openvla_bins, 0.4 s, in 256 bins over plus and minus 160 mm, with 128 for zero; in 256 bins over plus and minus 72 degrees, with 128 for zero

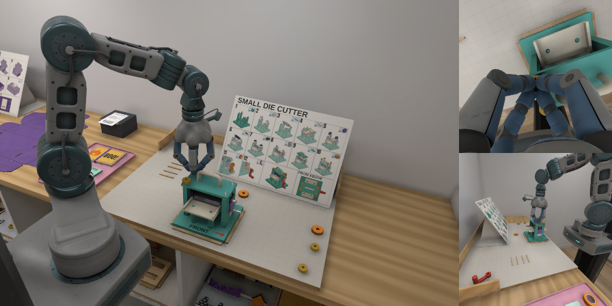R -105 39 947, -4 85 52, 4 52 -85, 8, tips 0 -13 157, 14 0 157, 0 14 157, -13 0 157. Base. Camera 711, 5 -85 -52

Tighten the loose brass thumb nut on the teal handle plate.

128 125 126 127 165 151 67 128 114 128 140 128 128 128 138 128 115 128 128 128 128 128
